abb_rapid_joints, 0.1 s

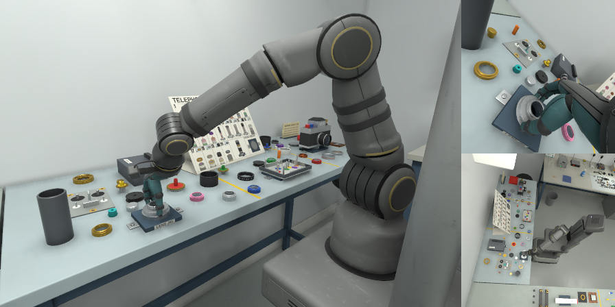R joints -72 19 -26 108 -34 37 79, 417 296 33, -1 2 -100, 99 -10 -1, 50, tips 14 9 105, 21 70 105, 6 72 105. Torso joints 462. Base. Camera -101 502 314, 74 -62 -27, -64 -77 2
MoveAbsJ [-71.8,19.0,-26.1,107.6,-34.5,37.3,79.2], vmax, fine, tool0;
g_MoveTo 50.2;
Set_thumb [13.8,8.6,104.6];
Set_index [20.8,70.5,105.1];
Set_middle [6.1,72.2,105.0];
Set_torso [462.0];
Set_base [0.0,0.0,0.0];

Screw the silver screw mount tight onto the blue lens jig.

MoveAbsJ [-74.5,30.9,-28.4,91.8,-25.9,61.7,100.7], vmax, fine, tool0;
g_MoveTo 35.6;
Set_thumb [18.7,46.6,93.5];
Set_index [18.3,49.5,101.4];
Set_middle [5.0,51.9,100.2];
Set_base [-0.2,0.1,0.0];
